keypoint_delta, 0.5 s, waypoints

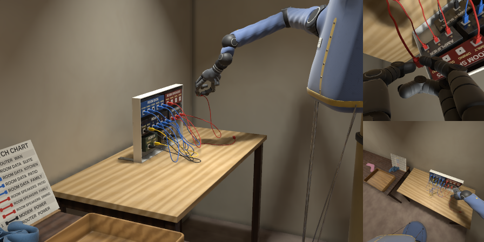R 98 446 2562, -54 76 36, -81 -34 -48, 0, tips 0 -27 167, 15 0 171, -15 -25 119. Base. Camera 1573, 0 23 97, 100 0 0

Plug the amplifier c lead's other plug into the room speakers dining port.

R430502443484500481489501474t500512495i500478485m500500500
